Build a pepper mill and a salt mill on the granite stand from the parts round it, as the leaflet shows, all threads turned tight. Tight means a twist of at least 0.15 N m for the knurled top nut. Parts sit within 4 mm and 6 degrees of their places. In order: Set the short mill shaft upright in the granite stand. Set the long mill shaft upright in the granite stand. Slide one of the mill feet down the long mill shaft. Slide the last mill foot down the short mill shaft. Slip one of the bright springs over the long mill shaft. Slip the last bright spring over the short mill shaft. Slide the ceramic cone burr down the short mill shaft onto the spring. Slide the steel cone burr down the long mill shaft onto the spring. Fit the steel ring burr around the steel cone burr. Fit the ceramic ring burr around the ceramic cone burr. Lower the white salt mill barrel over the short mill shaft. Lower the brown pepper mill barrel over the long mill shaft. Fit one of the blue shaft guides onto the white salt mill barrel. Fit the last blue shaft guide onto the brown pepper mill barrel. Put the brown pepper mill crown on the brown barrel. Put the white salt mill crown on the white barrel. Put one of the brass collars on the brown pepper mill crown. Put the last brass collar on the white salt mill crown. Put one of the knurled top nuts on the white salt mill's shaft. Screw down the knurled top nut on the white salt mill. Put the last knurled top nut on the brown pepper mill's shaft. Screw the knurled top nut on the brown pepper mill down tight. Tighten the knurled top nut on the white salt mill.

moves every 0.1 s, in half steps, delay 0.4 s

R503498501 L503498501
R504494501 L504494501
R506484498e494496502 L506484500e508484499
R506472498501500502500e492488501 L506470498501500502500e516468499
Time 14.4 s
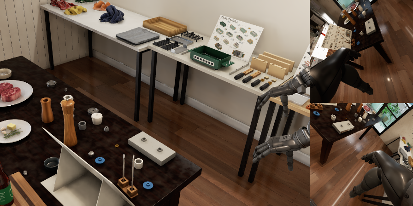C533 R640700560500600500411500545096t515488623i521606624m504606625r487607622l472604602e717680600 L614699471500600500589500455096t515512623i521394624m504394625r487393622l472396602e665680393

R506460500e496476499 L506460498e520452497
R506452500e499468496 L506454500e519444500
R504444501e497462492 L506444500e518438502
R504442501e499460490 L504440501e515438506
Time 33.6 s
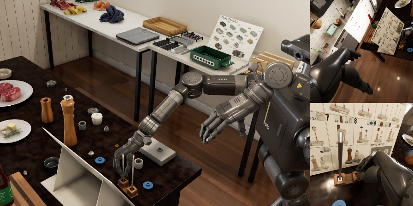C533 R482752505504595469401501488000t515541625i524554625m506554626r490540566l478539559e552686583 L554646436500600500599500514096t515512623i521394624m504394625r487393622l472396602e648619407

R509456537496498501500e504474541
R514462565494496500500r500501499l500501499e515476573
R517464591489496500500e525482597
R519462603487496500500
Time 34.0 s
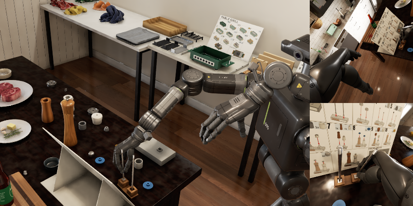C533 R482744505504595469401500488000t515542624i524555626m506554625r490540563l479539557e552682585 L555646436500600500599500514096t515512623i521394624m504394625r487393622l472396602e648619407

R522468611487496500500
R524476610489494500500
R524486612489494500500
R522492611487494500500e561508589
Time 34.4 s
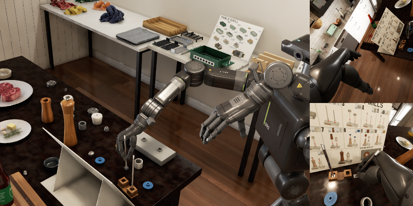C533 R484736521504593463401499486000t515542624i524555626m506554625r490541562l479540556e556678603 L555646436500600500599500514096t515512623i521394624m504394625r487393622l472396602e648618407

R523498615485494501500e562512582
R522500613485494501500e566516574
R523506615487496500500
R522510613489496500500
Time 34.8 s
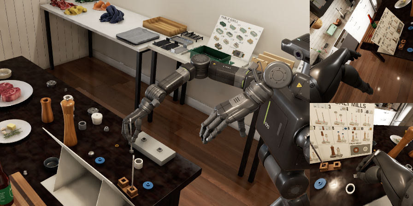C533 R489734544506590456402497482000t515543624i524555626m506554625r490541562l479540556e567680623 L554646436500600500599500514096t515512623i521394624m504394625r487393622l472396602e648618407

R523520608489496500500
R520522601489494500500
R517520585491494499500
R514516569492496501500
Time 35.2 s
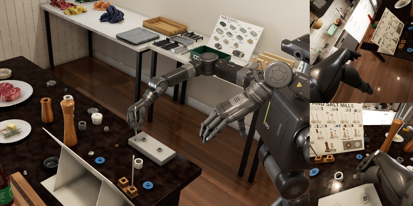C533 R493734563506586449402495480000t515543624i524555626m506554625r490541562l479540556e577682634 L555646436500600500599500514096t515512623i521394624m504394625r487393622l472396602e648618408

R510514541
R505514521
hold
R502502499
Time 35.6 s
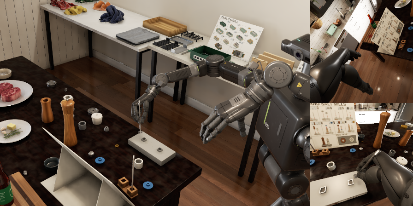C533 R497739584508582443403494477000t515543624i524555626m506554625r490541562l479540556e589689642 L555646437500600500599500514096t515512623i521394624m504394625r487393622l472396602e648618407

hold
hold
hold
hold
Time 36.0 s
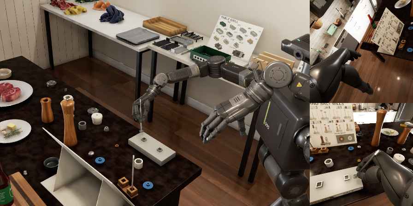C533 R497741587508581442403493477000t515543624i524555626m506554625r490541562l479540556e590690643 L555646436500600500599500514096t515512623i521394624m504394625r487393622l472396602e648618407

R499498498
R499498496
R501498496
hold
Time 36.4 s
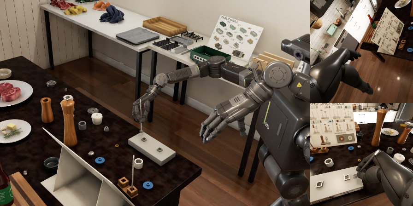C533 R497741587508581442403493477000t515543624i524555626m506554625r490541562l479540556e590690643 L555646437500600500599500514096t515512623i521394624m504394625r487393622l472396602e648618407

hold
hold
R505498490
R511498482499502503500
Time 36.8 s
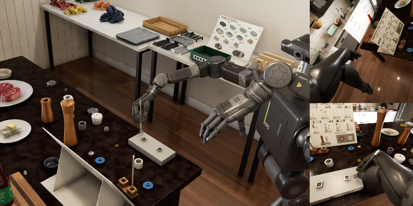C533 R497741587508581442403493477000t515543624i524555626m506554625r490541562l479540556e590690642 L555646436500600500599500514096t515512623i521394624m504394625r487393622l472396602e648618407

R517498469500504506500
R523500462501506508500e514488510
R522502460501506508500e511488509
R520506467500504506500e508494506
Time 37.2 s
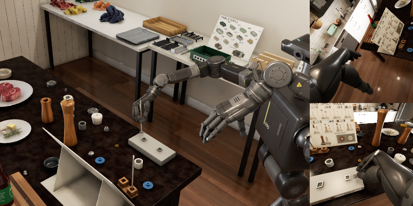C533 R498741585508581442403493477000t515543624i524555626m506554625r490541562l479540556e590690643 L555646437500600500599500514096t515512623i521394624m504394625r487393622l472396602e648618407

R512512479e503502501
R504512492e500500500
R501510502
R500502506
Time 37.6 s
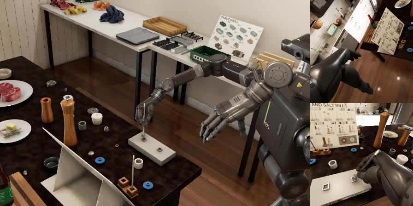C533 R501742579502582442403488481000t515543624i524555626m506554625r490541562l479540556e592688644 L555646436500600500599500514096t515512623i521394624m504394625r487393622l472396602e648618407

R501498510
R501498510
R501498510
R501498508
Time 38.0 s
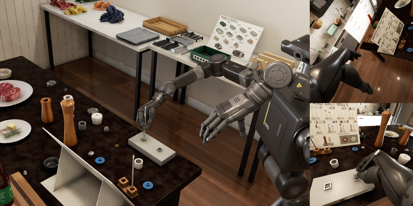C533 R502744577501582442403487481000t515543624i524555626m506554625r490541562l479540556e592688644 L555646436500600500599500514096t515512623i521394624m504394625r487393622l472396602e648619408

R499498504504500501500
R500498500509502501500
R501498496513500500500
R500498494515500499500
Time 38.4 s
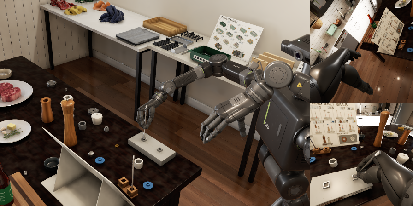C533 R502744580501581442403487481000t515543624i524555626m506554625r490541562l479540556e593688645 L555646436500600500599500514096t515512623i521394624m504394625r487393622l472396602e648619408

R499498492515500501500
R501500491515500501500
R501502491517500500500
R500500489520500502500
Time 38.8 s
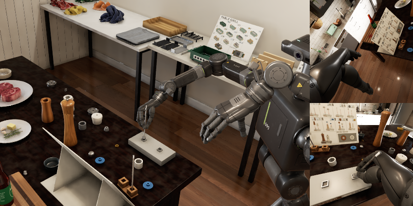C533 R502744579501585448403489480000t515543624i524556626m506554625r490541562l479540556e592687644 L555646436500600500599500514096t515512623i521394624m504394625r487393622l472396602e648619408

R500500487522500501500
R500502487522500501500
R500504487519500500500
R500504487517500500500
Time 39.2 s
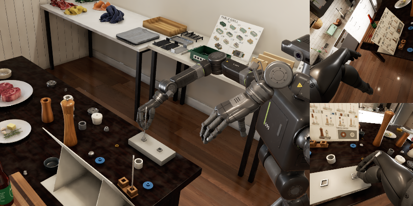C533 R502744578501590456403490479000t515543624i524556626m506554625r490541562l479540556e591685644 L555646436500600500599500514096t515512623i521394624m504394625r487393622l472396602e648619408

R499502492511500500500
R500502494
hold
hold
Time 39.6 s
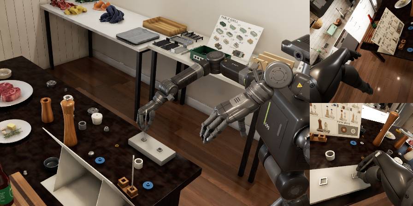C533 R502745575500595470403493478000t515543624i524556626m506554625r490541562l479540556e587683642 L555646436500600500599500514096t515512623i521394624m504394625r487393622l472396602e648619408

hold
Rt501500500i499500500m500501501
Rt500494501i500504500m500505501r500500502l500499501
Rt500487500i501510500m500511500l500500502
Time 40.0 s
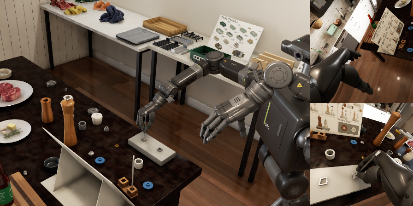C533 R502746575500596472403493478000t515543624i524555626m506554625r490541562l479540556e586683641 L555646436500600500599500514096t515512623i521394624m504394625r487393622l472396602e648619408

Rt500486500i501511500m500511500r500499503l500500502
Ri500507500r500500502l500500502
R501498497
Rr500500501
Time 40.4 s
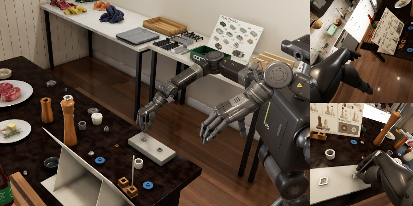C533 R502746575500596472403493477002t515540624i524558626m506557625r490541563l479540557e586683641 L555646436500600500599500514096t515512623i521394624m504394625r487393622l472396602e648619408

Rl501499501
hold
hold
R499498509
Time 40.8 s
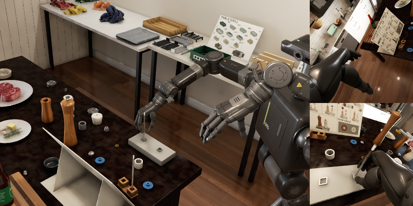C533 R502746575500596472403493477023t515528624i524566626m506566625r490540566l478540559e586683641 L555646436500600500599500514096t515512623i521394624m504394625r487393622l472396602e648619408

R496498518e506490504
R493498534
R489494542t500502500i500497500m500497500
R479476537500504500500t500503500i499498500m500499500r500500499l500500499
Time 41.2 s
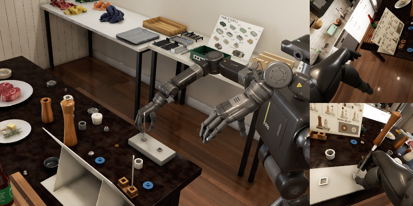C533 R502746574500596472403493477024t515528624i524566626m506566625r490540566l479539560e586683641 L555646436500600500599500514096t515512623i521394624m504394625r487393622l472396602e648619408

R464452519500506500500m500499500r500500498l500501498
R453426497500508500500t500501500i500499500m500499500r499500500l500501500
R444414486501510497500t500501500i500498500m500498500r500500499l500500499
R441406476499512498500i500499500m500499500r500500501l500500501
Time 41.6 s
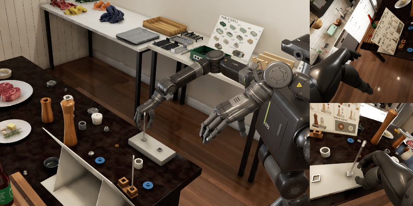C533 R500746581500596472403494478021t515528624i524565626m506565625r490540566l479539560e588682642 L555646436500600500599500514096t515512623i521394624m504394625r487393622l472396602e648618407

R441406470499512498500e454464459
R443408458500512500500l500500501
R447416444502512499500
R455432425499512498500
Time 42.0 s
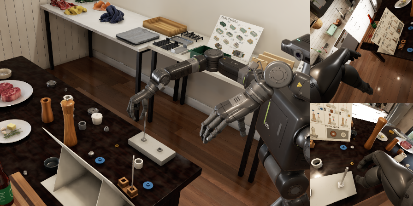C533 R490731581499596472401494484018t515530624i524563626m506563625r490540565l479539559e583679639 L555646437500600500599500514096t515512623i521394624m504394625r487393622l472396602e648619407

R464448409499514498500
R477468396499516498500
R485480389500516500500e455472427
R490492387500512500500e459476423
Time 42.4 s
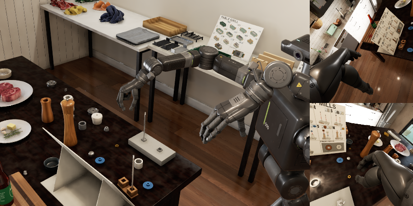C533 R479714572498596472400496492017t515531624i523563626m506563625r490540566l478539560e573672630 L555646436500600500599500514096t515512623i521394624m504394625r487393622l472396602e648619408

R495494387500512500500
R497500387499512498500
R499504386497514499500
R507516392497514499500e475494416
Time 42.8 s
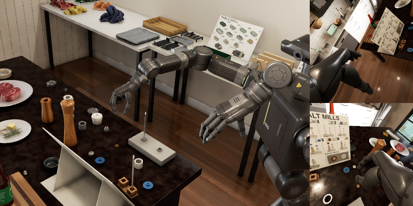C533 R473708548496596471400497503017t515531624i523563626m506563625r490540566l478539560e561666612 L554646436500600500599500514096t515512623i521394624m504394625r487393622l472396602e648618408

R521530395498514501500
R536546414500514500500
R548564426499514498500
R557578444497512499500
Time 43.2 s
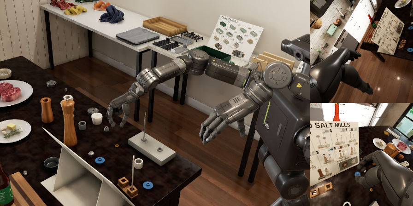C533 R473710525495595470401499512017t515531624i523563626m506563625r490540566l478539560e555665594 L554646436500600500599500514096t515512623i521394624m504394625r487393622l472396602e648618407

R560582460497510499500
R560582471497510499500e495528487
R557576476499510498500e496524482
R544564480500508500500
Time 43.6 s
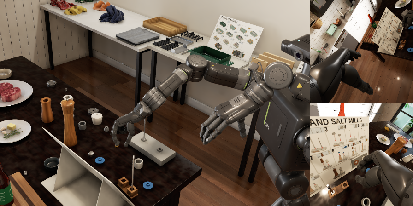C533 R481722509493595471402499522017t515531624i523563626m506563625r490540566l478539560e552668584 L555646436500600500599500514096t515512623i521394624m504394625r487393622l472396602e648618407

R535556486500506500500
R519538493
R510526499
hold
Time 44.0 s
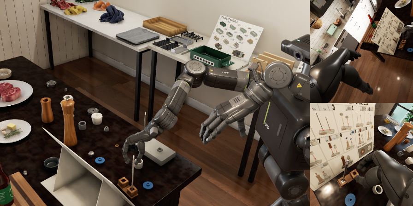C533 R492738503492595470404500528017t515531624i523563626m506563625r490540566l478539560e552674581 L555646436500600500599500514096t515512623i521394624m504394625r487393622l472396602e648619408

R501502504
hold
hold
hold
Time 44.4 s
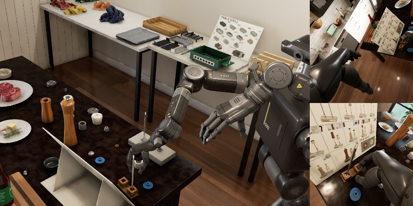C533 R494744502491595471404500529017t515531624i523563626m506563625r490540566l478539560e551677580 L554646436500600500599500514096t515512623i521394624m504394625r487393622l472396602e648619408

hold
hold
R502498506
hold
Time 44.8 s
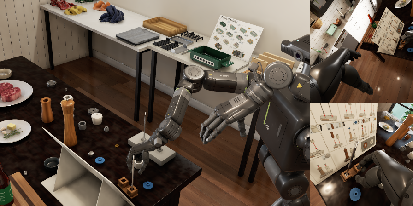C533 R494744502491595470404500529017t515531624i523563626m506563625r490540566l478539560e551677580 L555646436500600500599500514096t515512623i521394624m504394625r487393622l472396602e648619408

hold
hold
R501498497
R499498490
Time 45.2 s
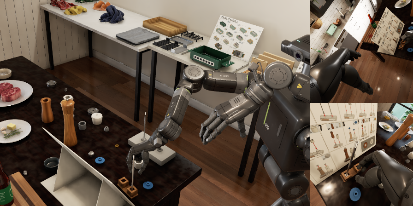C533 R494744502491595471404500529017t515531624i523563626m506563625r490540566l478539560e551677580 L554646436500600500599500514096t515512623i521394624m504394625r487393622l472396602e648619408

R497498478
R495500472
R494498470e499502466
R493498473e501498468
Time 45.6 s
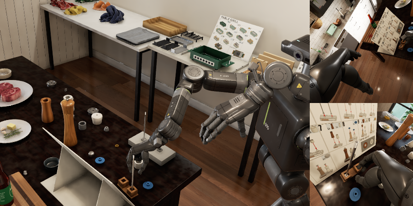C533 R494744501491595470404500529017t515531624i523563626m506563625r490540566l478539560e551678579 L554646436500600500599500514096t515512623i521394624m504394625r487393622l472396602e648619408

R493496479 Le499496498
R495496487
R501504496
hold
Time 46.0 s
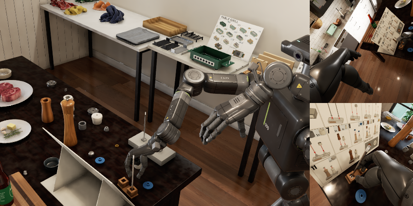C533 R492745495491595471404500529017t515531624i523563626m506563625r490540566l478539560e551678573 L555646436500600500599500514096t515512623i521394624m504394625r487393622l472396602e648619408

hold
hold
hold
Rt500504500i500494500m500495500
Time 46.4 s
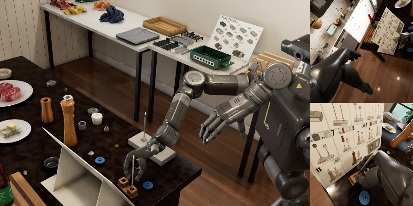C533 R492744493491595470404500529017t515531624i523563626m506563625r490540566l478539560e551679571 L554646436500600500599500514096t515512623i521394624m504394625r487393622l472396602e648618407

hold
Rt500504500i500494500m500495500
Rt500504500i500494500m500495500
Rt500504500i500494500m500495500
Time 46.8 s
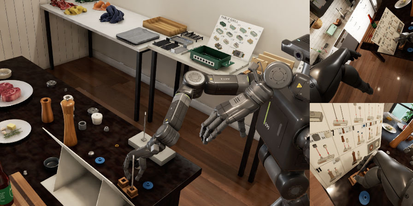C533 R492744493491595470404500529017t515531624i523563626m506563625r490540566l478539560e551679571 L555646436500600500599500514096t515512623i521394624m504394625r487393622l472396602e648618407

Rt499504500i500494499m500495500
Rt499504500m500495500
Rt500504500
Rt500503499m500499499r500500499l501500499
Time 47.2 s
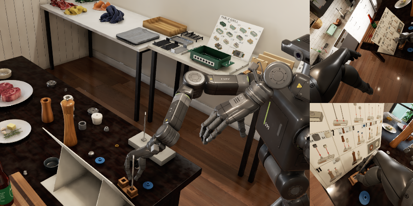C533 R492744493491595470404500529003t516537624i524554626m506555625r490540566l478539560e551679571 L555646436500600500599500514096t515512623i521394624m504394625r487393622l472396602e648618407

Rm500499498r500500498l501500498
R501494502
R501488502r500501498l500500498
R503480501
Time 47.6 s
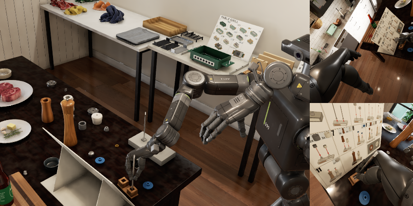C533 R492744493491595471404500529000t515539625i524551625m506553626r490540566l479539559e551679571 L555646436500600500599500514096t515512623i521394624m504394625r487393622l472396602e648618407

R503472503
R503462503e499474504
R503456503
R516454509498498501500
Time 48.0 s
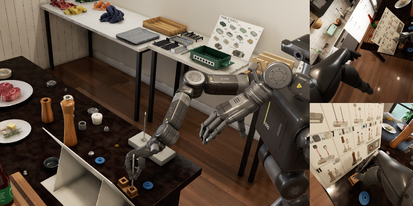C533 R492743493491595471404500529000t515539624i524551625m506553625r490541563l479539557e551678571 L554646436500600500599500514096t515512623i521394624m504394625r487393622l472396602e648618407

R539454520496498499500
R557454537494498500500
R570456554492498501500e511466581
R566464574490496501500
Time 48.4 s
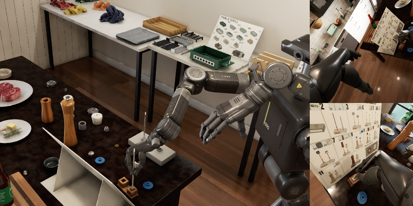C533 R492736493491595470404500529000t515539624i524551625m506553625r490541563l479539557e551675572 L555646436500600500599500514096t515512623i521394624m504394625r487393622l472396602e648619407

R556480595489494500500
R544492608487494498500
R538500610487496498500e547506623
R536500610489496500500
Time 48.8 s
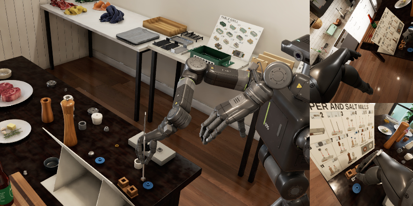C533 R503728501491593466404500528000t515539624i524551625m506553625r490541563l479539557e552669584 L554646436500600500599500514096t515512623i521394624m504394625r487393622l472396602e648619408

R536500608489496500500
R536500608489496500500
R536500610489496500500e590516606
R536500608489494500500e599512597
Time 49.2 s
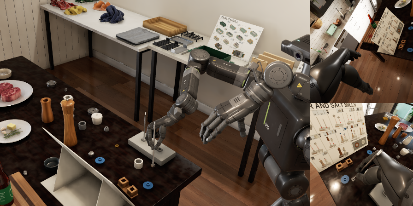C533 R513726524492590457403503524000t515539624i524551625m506553625r490541563l479539557e562669614 L554646436500600500599500514096t515512623i521394624m504394625r487393622l472396602e648619407

R532502612487494500500
R520508605487494500500
R499518600491496499500
R480526588493498498500
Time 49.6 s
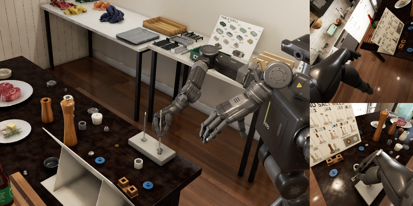C533 R519726543493587451402504522000t515539624i524551625m506553625r490541563l479539557e575672631 L555646436500600500599500514096t515512623i521394624m504394625r487393622l472396602e648619407

R471528569493498498500
R474524547494498500500
R483520525
R494514508
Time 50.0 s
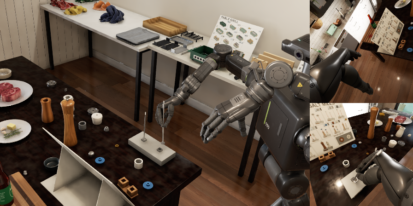C533 R521729566495582444402506518000t515539624i524551625m506553625r490541563l479539557e598676648 L555646437500600500599500514096t515512623i521394624m504394625r487393622l472396602e648619407

hold
hold
R500498500
R500498500
